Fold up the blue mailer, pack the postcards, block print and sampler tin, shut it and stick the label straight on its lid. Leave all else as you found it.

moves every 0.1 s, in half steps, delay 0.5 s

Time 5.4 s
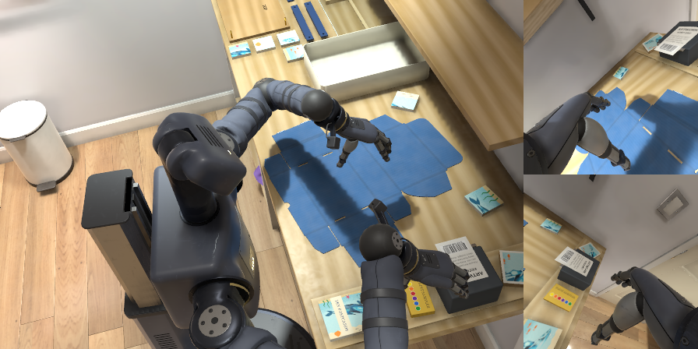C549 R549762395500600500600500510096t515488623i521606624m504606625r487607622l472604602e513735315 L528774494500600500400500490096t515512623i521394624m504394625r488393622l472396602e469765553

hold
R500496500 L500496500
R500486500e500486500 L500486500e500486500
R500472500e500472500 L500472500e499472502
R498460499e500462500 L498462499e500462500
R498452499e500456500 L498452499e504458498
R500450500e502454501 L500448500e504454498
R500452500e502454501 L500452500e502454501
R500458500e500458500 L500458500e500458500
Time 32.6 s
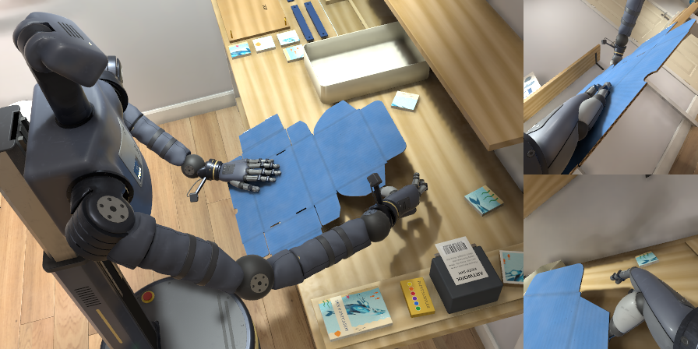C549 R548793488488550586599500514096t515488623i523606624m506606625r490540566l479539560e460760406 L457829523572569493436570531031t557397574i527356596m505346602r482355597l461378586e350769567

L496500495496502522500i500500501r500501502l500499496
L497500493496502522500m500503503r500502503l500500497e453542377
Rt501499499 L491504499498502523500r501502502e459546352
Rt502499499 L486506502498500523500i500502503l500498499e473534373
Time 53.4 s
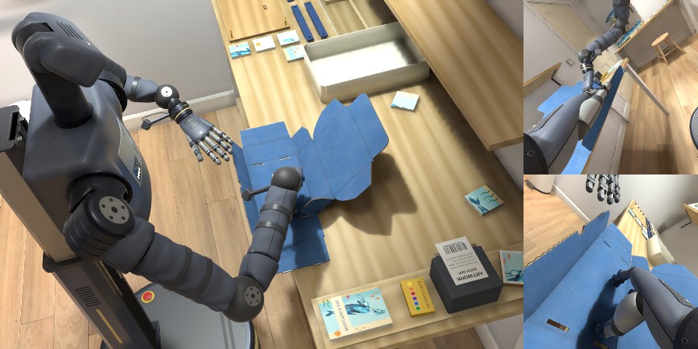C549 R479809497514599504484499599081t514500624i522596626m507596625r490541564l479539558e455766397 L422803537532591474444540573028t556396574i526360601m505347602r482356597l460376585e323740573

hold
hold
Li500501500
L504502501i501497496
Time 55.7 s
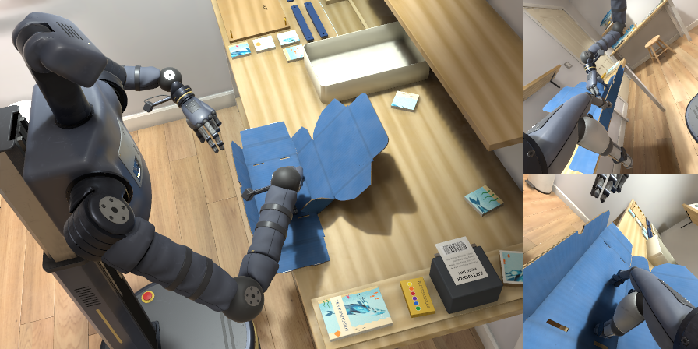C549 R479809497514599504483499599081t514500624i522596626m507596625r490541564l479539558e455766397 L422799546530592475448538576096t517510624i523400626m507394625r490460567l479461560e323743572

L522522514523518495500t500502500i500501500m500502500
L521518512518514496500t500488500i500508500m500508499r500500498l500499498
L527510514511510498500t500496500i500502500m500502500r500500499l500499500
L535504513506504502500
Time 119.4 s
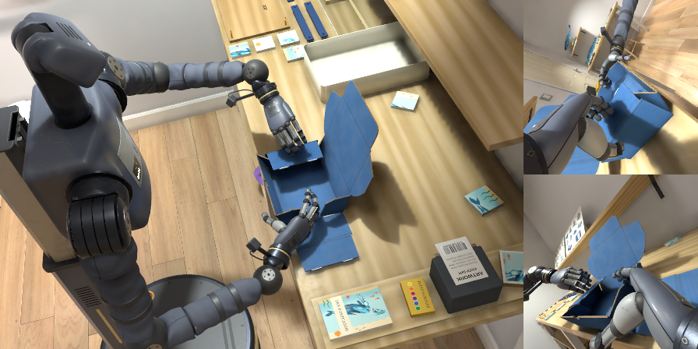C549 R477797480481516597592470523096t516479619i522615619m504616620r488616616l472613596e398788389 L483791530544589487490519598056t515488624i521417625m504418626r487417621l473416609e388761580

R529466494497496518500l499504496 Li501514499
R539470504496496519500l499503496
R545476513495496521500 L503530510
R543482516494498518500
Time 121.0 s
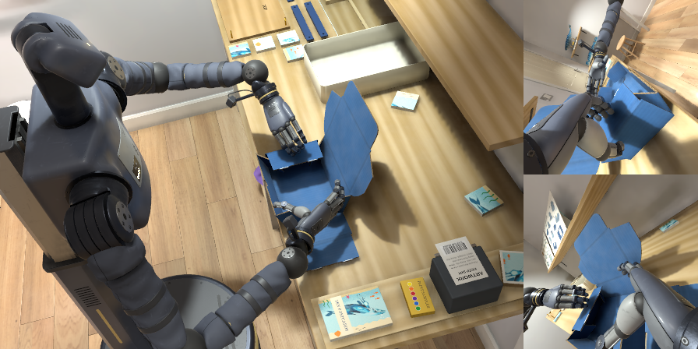C549 R490786482470514594595500530096t515464606i521630607m504630608r488631604l469625583e423780376 L483791530544589487490519598055t515488624i521418625m504418626r487417621l473416609e388761580

Rr498499501
hold
hold
R502504504
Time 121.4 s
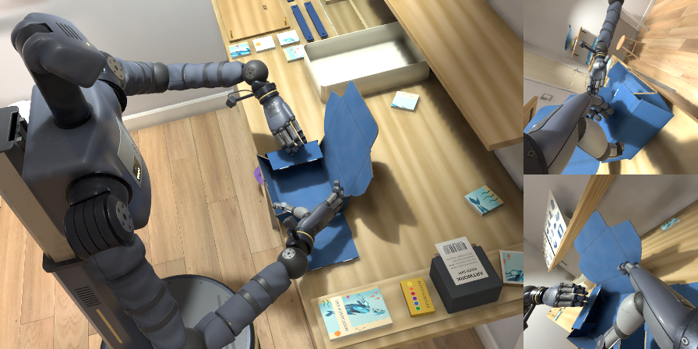C549 R490787482469514594595499531096t515464606i521630607m504630608r488631604l469625583e422780377 L483791530544589487490519598055t515488624i521418625m504418626r487417621l473416609e388761580

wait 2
R505504504
hold
Rr498499500 L502522514
L504508522
R503504502 L504500525505500504500
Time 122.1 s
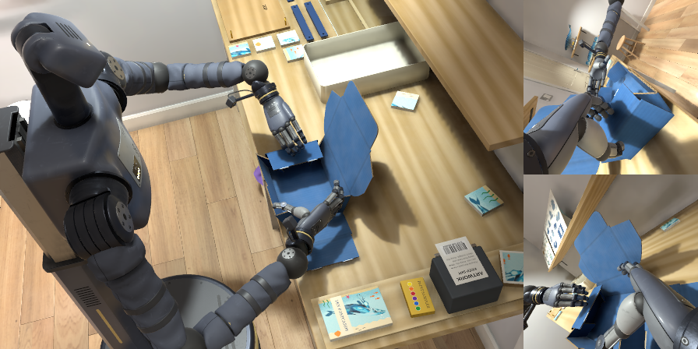C549 R490787482469514594595499531096t515464606i521630607m504630608r488631604l469625583e422780377 L483791530544589487490519598055t515488624i521418625m504418626r487417621l473416609e388761580

L504496522498500503500i500513499
R494506498500498500500 L502496514490500503500i500506499
R481512492501492498500r497499501 L503498510482500504500i499501500
R474518489502490494500 L504500508477500505500i500497500
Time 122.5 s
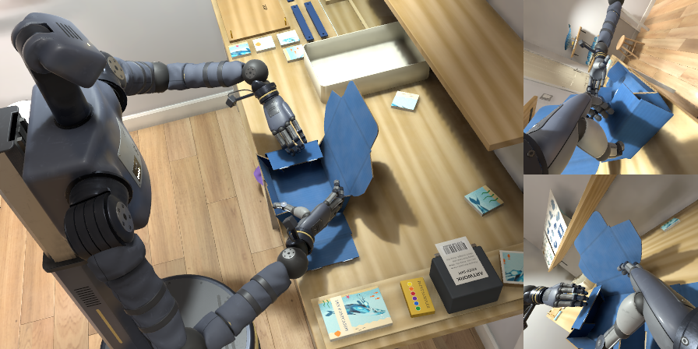C549 R490787482469514594595499531096t515464606i521630607m504630608r488631604l469625583e422780377 L483791531544589488490519598055t515488624i521418626m504418626r487417621l473416609e387761580

R473522490501492491500 L505500506475500504500i500494501
R476524492503494490500r496498502 L506500505474500506500i500491501
R480526493505498486500r495498502 L505500504474500506500i500489501
R488528496504500484500 L505498504472500505500i499489501
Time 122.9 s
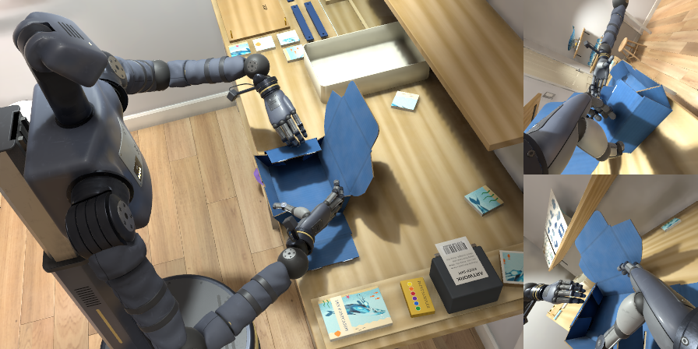C549 R489788482468514594595498532096t515464606i521630607m504630608r488631604l469625583e422780377 L483790534542589483489524597048t515488624i522431624m504418626r487417621l473416609e388760581

R494526498504500481500 L503500507472502505500i499491501
R497524500505500479500r494498502 L501496513472502505500i500493500
R499526502505502479500 L496494522474500506500
R499522504506506485500r494499501 L492492524477500505500
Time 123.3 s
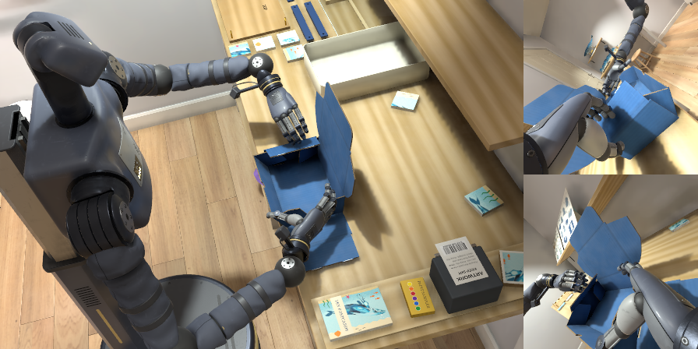C549 R484791480465516592592488537096t515464606i521630607m504630608r489631604l469625583e417783379 L484789535539586466488541590051t515488624i521427625m504418626r487417621l473416609e388762579

R500516507506510492500 L492494521481500506500
R504510508504512501500r493499501 L497496515488500503500i500501500
R511506508503508507500r493499500 L501498506494500501500i500502500
R514504505 Li500503500
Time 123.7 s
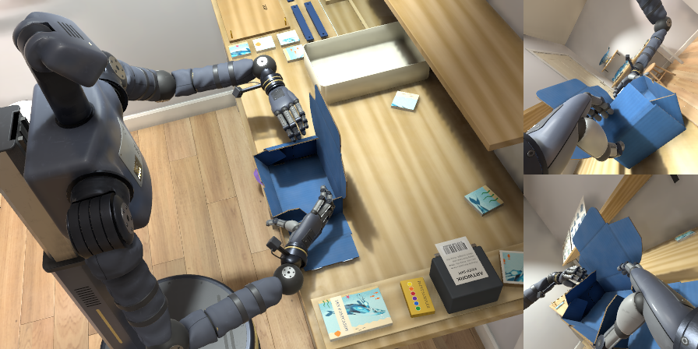C549 R483796480468518593589471536096t515464606i521630607m504630608r489630605l469625583e411786385 L484788536536578448488559580056t515488624i521416626m504418626r487417621l473416609e390765575

R509506501500502507500
Rr493500501 Li500502500
hold
hold
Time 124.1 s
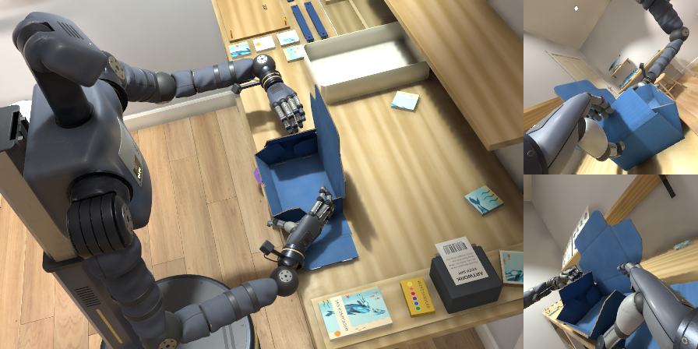C549 R483797482476516596589464529096t515463606i521630607m504630608r489630605l469625583e406788392 L482786540534572439486568572056t515488624i521416625m504418626r487417621l473416609e390766574

Rt501500499r492499501
L502502501
Rr492498501 L502504501
hold
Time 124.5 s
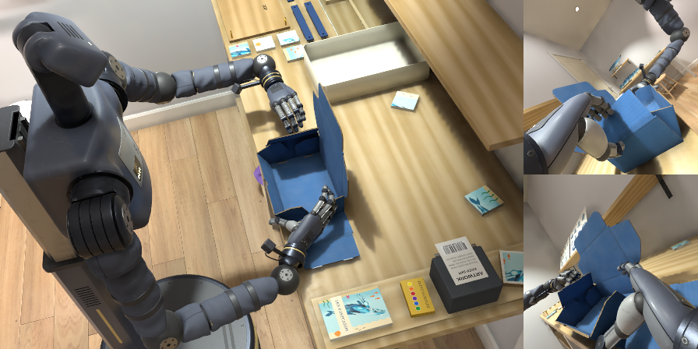C549 R484797482477516596589465528096t515463606i521630607m504630608r488631604l469625583e406788392 L482786540534572439486568572055t515488624i521418625m504418626r487417621l473416609e390766574

Rt501501501
hold
Rr491498501
Rt500505505i500496504m500495504r495495504l501497504 L502502501
R504508501t500512510i500488510m500488510r498488510l503490511
R506508502t500510509i500497502m500498501r499494505l501495505
R508508503500500507500t500518510i499491504m500495501r498494505l501496504 Li501500500
R508510503t500525510i499488504m500494501r497495504l500498502
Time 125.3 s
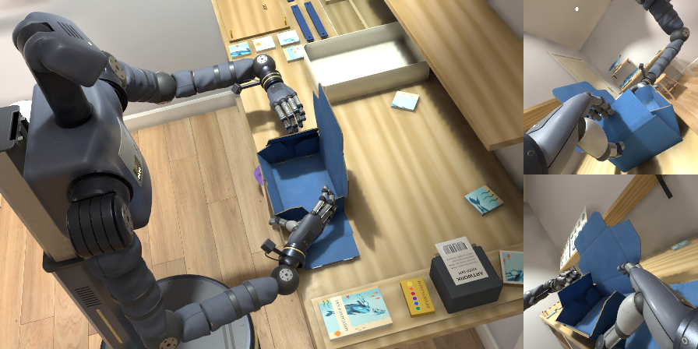C549 R484797482477516596589464527096t515463606i521630607m504630608r488631604l469625583e406788392 L482786540534572439486568572055t515488624i521418625m504418626r487417621l473416609e390766574

R508510503498500506500t500517507i500491504m499494502
R508510503t499505502i500499501m499499501 Li500499500
R508508503500500507500t499495498i500505499r495496503l500499501
Ri500503499m499501501r494495503l500498502
